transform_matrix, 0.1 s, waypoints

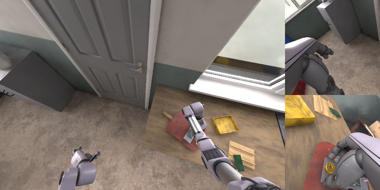R 278 -488 59, 0 0 -100, -94 -33 0, 41, tips 15 19 124, 23 75 126, 5 74 125, -11 40 66, -27 37 59. L 293 325 179, 13 2 -99, -61 -79 -9, 96, tips 15 12 123, 26 -105 124, 5 -106 125, -16 -106 122, -40 -102 103. Base. Head -15 63. Camera 221 -16 952, 44 -12 -89, -26 -97 0
right matrix: 0.332 -0.943 -0.001 0.278 -0.943 -0.332 0.002 -0.488 -0.003 0.001 -1.000 0.059; gripper: 0.041; thumb: 0.015 0.019 0.124; index: 0.023 0.075 0.126; middle: 0.005 0.074 0.125; ring: -0.011 0.040 0.066; little: -0.027 0.037 0.059
left matrix: 0.780 -0.613 0.125 0.293 -0.619 -0.785 0.015 0.325 0.089 -0.090 -0.992 0.179; gripper: 0.096; thumb: 0.015 0.012 0.123; index: 0.026 -0.105 0.124; middle: 0.005 -0.106 0.125; ring: -0.016 -0.106 0.122; little: -0.040 -0.102 0.103
base: 0.000 0.000 0.000
head: -0.261 1.099

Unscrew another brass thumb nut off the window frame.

right matrix: 0.335 -0.942 -0.003 0.279 -0.942 -0.335 0.003 -0.489 -0.004 0.002 -1.000 0.059; gripper: 0.032; thumb: 0.015 0.025 0.124; index: 0.022 0.068 0.126; middle: 0.005 0.068 0.126; ring: -0.012 0.040 0.065
left matrix: 0.780 -0.613 0.126 0.294 -0.619 -0.785 0.015 0.325 0.089 -0.090 -0.992 0.179
head: -0.250 1.099
